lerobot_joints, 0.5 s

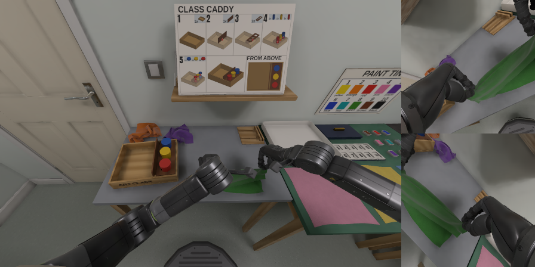R joints 33 68 -41 125 -131 60 -147, 420 -262 109, 3 1 -100, 94 33 3, 0, tips 15 37 125, 23 48 125, 6 49 126, -10 43 56, -22 42 51. L joints 33 -1 -57 116 -8 -112 53, 379 -52 109, 3 0 -100, -100 0 -3, 0, tips 14 -35 126, 24 -46 124, 8 -49 127, -10 -43 56, -22 -42 51. Torso joints 297. Base. Head 0 42. Camera 93 -3 612, 72 0 -70, 0 -100 0
{"right_j1.pos": 32.6, "right_j2.pos": 67.7, "right_j3.pos": -41.2, "right_j4.pos": 125.1, "right_j5.pos": -130.6, "right_j6.pos": 60.4, "right_j7.pos": -146.8, "right_grip.pos": 0, "right_thumb_x.pos": 14.6, "right_thumb_y.pos": 36.8, "right_thumb_z.pos": 124.6, "right_index_x.pos": 23.4, "right_index_y.pos": 48.4, "right_index_z.pos": 125.0, "right_middle_x.pos": 6.3, "right_middle_y.pos": 49.2, "right_middle_z.pos": 125.7, "right_ring_x.pos": -10.0, "right_ring_y.pos": 43.3, "right_ring_z.pos": 55.8, "right_little_x.pos": -21.9, "right_little_y.pos": 42.1, "right_little_z.pos": 50.6, "left_j1.pos": 32.6, "left_j2.pos": -1.3, "left_j3.pos": -56.8, "left_j4.pos": 115.8, "left_j5.pos": -8.2, "left_j6.pos": -111.9, "left_j7.pos": 53.5, "left_grip.pos": 0, "left_thumb_x.pos": 14.4, "left_thumb_y.pos": -34.6, "left_thumb_z.pos": 125.5, "left_index_x.pos": 23.7, "left_index_y.pos": -46.3, "left_index_z.pos": 124.3, "left_middle_x.pos": 7.9, "left_middle_y.pos": -48.8, "left_middle_z.pos": 126.7, "left_ring_x.pos": -10.1, "left_ring_y.pos": -43.2, "left_ring_z.pos": 55.7, "left_little_x.pos": -22.0, "left_little_y.pos": -42.1, "left_little_z.pos": 50.9, "t1.pos": 297.4, "forward.pos": 0.0, "left.pos": 0.0, "turn_left.pos": 0.0, "pan.pos": -0.1, "tilt.pos": 42.0}

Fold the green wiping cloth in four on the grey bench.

{"right_j1.pos": 31.9, "right_j2.pos": 68.2, "right_j3.pos": -41.1, "right_j4.pos": 126.0, "right_j5.pos": -131.4, "right_j6.pos": 60.3, "right_j7.pos": -145.5, "right_grip.pos": 0, "right_thumb_x.pos": 16.5, "right_thumb_y.pos": 48.6, "right_thumb_z.pos": 120.8, "right_index_x.pos": 22.1, "right_index_y.pos": 43.9, "right_index_z.pos": 123.2, "right_middle_x.pos": 5.7, "right_middle_y.pos": 43.7, "right_middle_z.pos": 123.0, "right_ring_x.pos": -10.2, "right_ring_y.pos": 43.0, "right_ring_z.pos": 55.6, "right_little_x.pos": -21.5, "right_little_y.pos": 42.1, "right_little_z.pos": 50.5, "left_j1.pos": 32.2, "left_j2.pos": -0.7, "left_j3.pos": -57.2, "left_j4.pos": 116.4, "left_j5.pos": -8.3, "left_j6.pos": -111.2, "left_j7.pos": 53.2, "left_grip.pos": 0, "left_thumb_x.pos": 15.9, "left_thumb_y.pos": -49.4, "left_thumb_z.pos": 121.2, "left_index_x.pos": 21.9, "left_index_y.pos": -43.1, "left_index_z.pos": 123.7, "left_middle_x.pos": 6.0, "left_middle_y.pos": -41.5, "left_middle_z.pos": 123.0, "left_ring_x.pos": -10.2, "left_ring_y.pos": -43.5, "left_ring_z.pos": 55.5, "left_little_x.pos": -21.6, "left_little_y.pos": -42.1, "left_little_z.pos": 50.9, "t1.pos": 297.4, "forward.pos": 0.0, "left.pos": 0.1, "turn_left.pos": 0.0, "pan.pos": 0.0, "tilt.pos": 42.0}
